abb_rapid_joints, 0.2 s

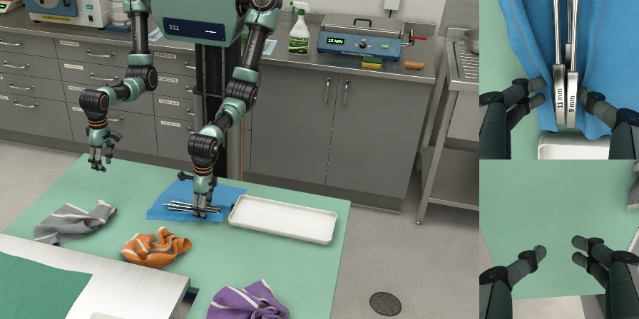R joints 15 -8 91 -8 -105 0, 496 -188 933, 1 0 -100, 100 0 1, 31, tips 0 -24 145, 12 24 147, -12 24 146. L joints 23 -6 68 -5 -90 3, 544 190 870, 1 0 -100, -100 -2 -1, 38, tips 0 30 144, 12 -25 145, -12 -25 145. Torso joints 860. Base. Camera 1707 677 1884, -80 -26 -55, -31 95 1
T_ROB_R: MoveAbsJ [14.8,-8.2,91.1,-8.2,-105.3,-0.2], vmax, fine, tool0;
T_ROB_R: g_MoveTo 31.0;
T_ROB_R: Set_thumb [0.0,-24.5,145.4];
T_ROB_R: Set_index [11.5,23.6,146.6];
T_ROB_R: Set_middle [-11.5,23.7,146.4];
T_ROB_L: MoveAbsJ [23.1,-5.8,68.1,-5.4,-90.3,3.1], vmax, fine, tool0;
T_ROB_L: g_MoveTo 37.6;
T_ROB_L: Set_thumb [0.0,29.8,144.3];
T_ROB_L: Set_index [11.5,-24.8,145.1];
T_ROB_L: Set_middle [-11.5,-24.9,145.0];
Set_torso [860.5];
Set_base [0.0,0.0,0.0];

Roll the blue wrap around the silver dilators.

T_ROB_R: g_MoveTo 31.8;
T_ROB_R: Set_thumb [0.0,-24.8,145.5];
T_ROB_R: Set_index [11.5,24.3,146.6];
T_ROB_R: Set_middle [-11.5,24.0,146.5];
T_ROB_L: MoveAbsJ [22.9,-6.1,68.3,-5.7,-90.4,4.2], vmax, fine, tool0;
T_ROB_L: g_MoveTo 8.2;
T_ROB_L: Set_thumb [0.0,11.8,139.3];
T_ROB_L: Set_index [11.5,-8.8,142.1];
T_ROB_L: Set_middle [-11.5,-8.9,142.0];
